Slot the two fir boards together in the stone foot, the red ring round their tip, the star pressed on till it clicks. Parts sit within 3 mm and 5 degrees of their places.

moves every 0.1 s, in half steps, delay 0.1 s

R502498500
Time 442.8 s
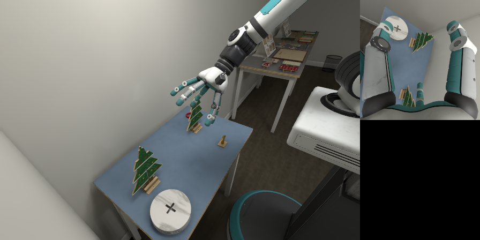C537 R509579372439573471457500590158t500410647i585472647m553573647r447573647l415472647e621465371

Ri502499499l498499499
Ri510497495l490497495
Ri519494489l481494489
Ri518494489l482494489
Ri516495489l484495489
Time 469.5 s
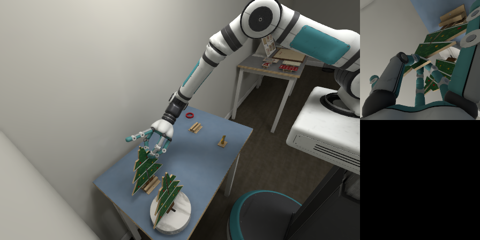C537 R463629367450555433580500440011t500487647i612464629m508511647r493511647l389464631e557515390

Rt500506500m496494499r504494500
Rt500501499m495494501r501499499
Rt500507495i500500501m495494495r505494495l499500499
Rt500520485i497501503m488484485r512484486l501500501
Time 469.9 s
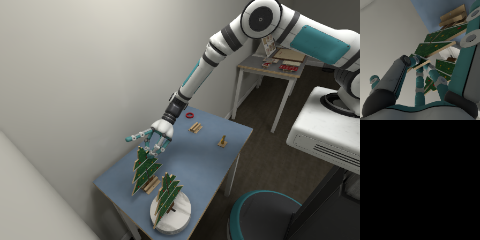C537 R463629367450554433580500440006t500489648i612464629m507508650r493508648l389464631e557515390

Rt500531476i494502505m483477476r518477478l504501504
Rt500531474i494502505m482476476r518476477l507502505
Ri494502505l507502506
Ri494502505l506502505
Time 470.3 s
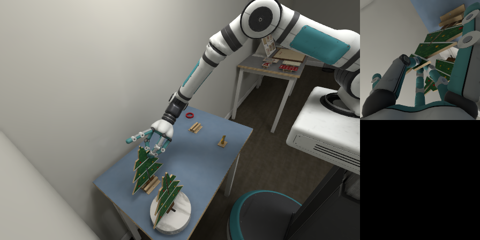C537 R463629366450555433580500440002t500492645i606466635m506507647r495507646l395466636e557515390

Ri494502504r517475477l506502504
Ri494502504l504501503
R502490500i493502504r518475476l503501502
R502478500i493502504l503501502
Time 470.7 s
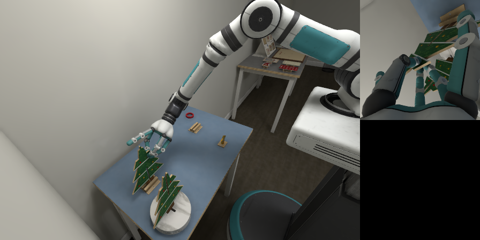C537 R463629366450555433580500440002t500492645i600468639m506507647r495507646l400467640e557515390

R504464501i493502504l501500501
R504452501i493502503m483477477l501500501
R502456500
R502476498i497501502m483477478l499500499
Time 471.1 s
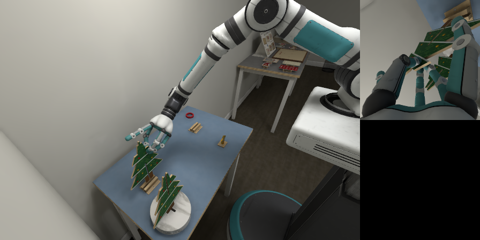C537 R463621367449555433580500440002t500492645i591470644m506507647r495507646l402468641e559511389

hold
hold
R504496501
R514492511502494502500
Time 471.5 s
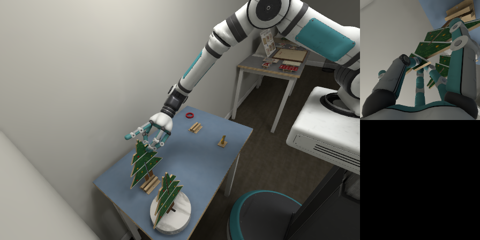C537 R463620366450555433580500440002t500492645i590471645m506508647r495507646l405469643e560509389

R530484526506486503500
R547484535509476504500
R559492535511468504500r517474475
R566502528514464502500
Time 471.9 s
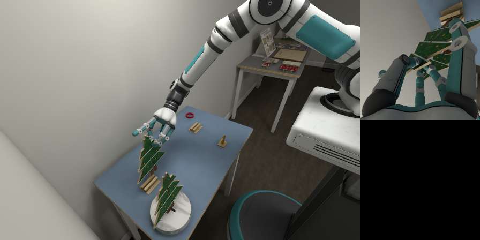C537 R470618372457557430587505451002t500492645i589471645m506508647r495507646l405469643e562507392

R565506522514464502500
R565506514512464502500
R565506510512462502500m483478479
R564506507510462502500
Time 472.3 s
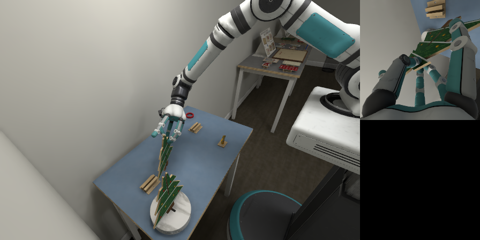C537 R484619376475563427596510476002t500492645i589471645m506508647r495507646l405469643e565505395

R562506505510462500500
R560506503510462500500
R559504500510460500500
R557504500508460501500m484478480r518473474
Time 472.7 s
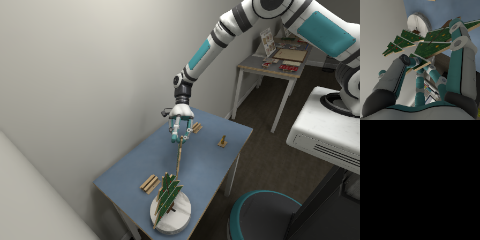C537 R499622377497569428599512508002t500492645i589471645m506508647r495507646l405469643e566504395

R555502500508462501500
R553502499506462499500
R551500499506460499500
R549500501506462499500
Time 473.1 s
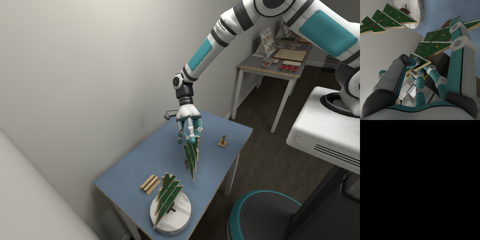C537 R509622377515572433594511532002t500492645i589471645m506508647r495507646l405469643e566503394

R547498500506462501500
R547496500506462501500
R542494502506460499500
R538494503506460499500
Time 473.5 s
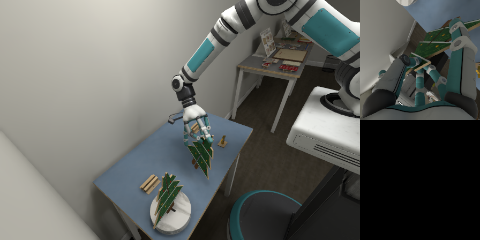C537 R519622378532575443581510558002t500492645i589471645m506508647r495507646l405469643e566501391

R536494502504462499500
R536492502504462499500
R534490502504462499500
R530490501504462501500t501529475m484479481r518472473
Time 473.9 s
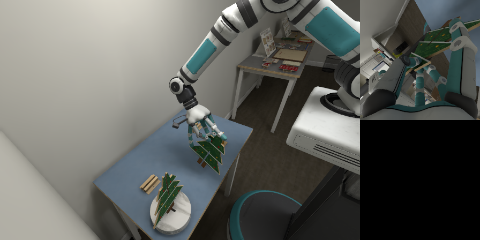C537 R527622379547577457561507579002t500492645i589471645m506508647r495507646l405469643e566500387

R526490503504462501500
R524488504504460499500
R522488504504460499500
R518486503502462498500
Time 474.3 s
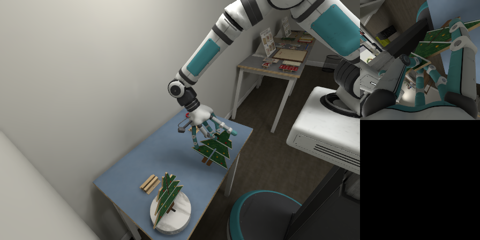C537 R533619380558578477533504594002t500492645i589471645m506508647r495507646l405469643e566497381

R516484503502462498500
R511484504504462499500
R510484502504462499500
R508484501502462498500
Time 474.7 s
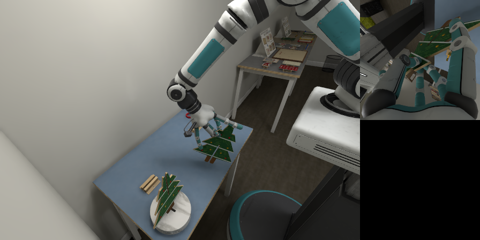C537 R535617381562578493509502600002t500492645i589471645m506508647r495507646l405469643e567496377

R506482501502460500500t501529476m484480482r518472472
R502480500504460501500
R498480500504462499500
R498484500502470498500
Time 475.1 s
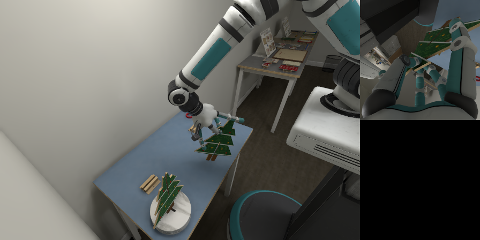C537 R535613382562578513479500598002t500492645i589471645m506508647r495507646l405469643e569493371

hold
hold
hold
Rt501529475m485480482r518471471
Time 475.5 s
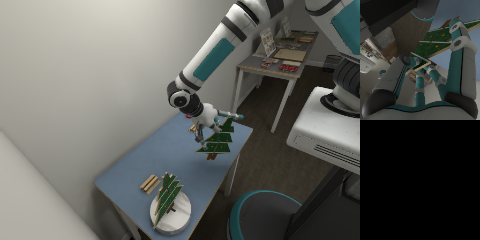C537 R535612382561577519470500595002t500492645i589471645m506508647r495507646l405469643e570492368

hold
R504498499t501529476
hold
R504498499t501529476m485480483
Rt501529476
Rt501529476
Rt501529475r518471470
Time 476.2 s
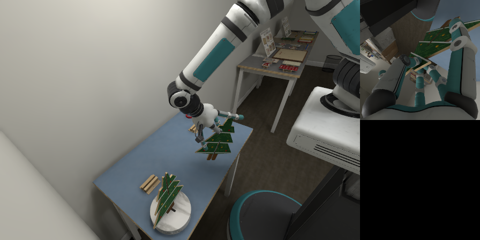C537 R535612382561577519470500595002t500492645i589471645m506508647r495507646l405469643e570492368

R502496500500498500500t501529476
R498490500502484500500t501529476
R494482497502468498500t501529476
R491478492504462499500t501529475
R489478492504462499500t501529475m485481483
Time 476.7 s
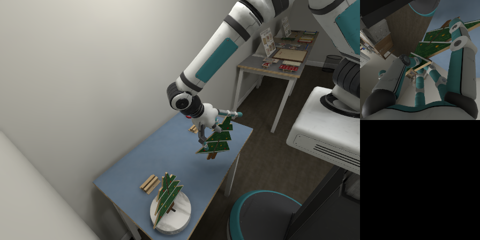C537 R533609381557576532453498588002t500492645i589471645m506508647r495507646l405469643e571490365

R485476491502462498500t501529475
R485476491502462498500t501529476
R484476489504460501500t502529476
R482474487504460501500t502529476
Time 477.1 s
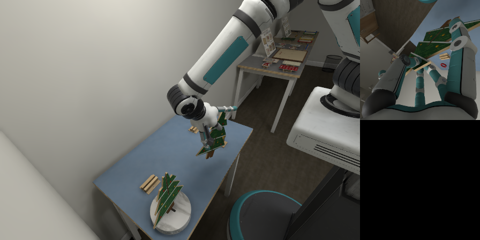C537 R530605380548575546433497574002t500492645i589471645m506508647r495507646l405469643e573489361

R479472482504462499500t502529476
R479472482504462499500t502529476
R477474480504462499500t502529476m485481484
R478472478504462499500t502529475r519470469
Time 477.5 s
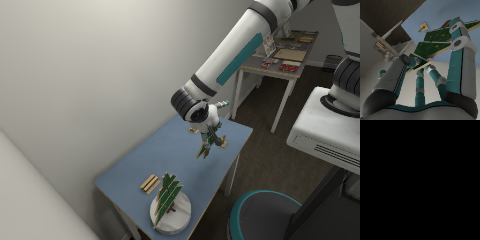C537 R524600377533573560414496551002t500492645i589471645m506508647r495507646l405469643e577486356

R476470475506462501500t502529476
R474470473506462501500t502529476
R473470469504462501500t502529476
R474468467504462499500t502529476
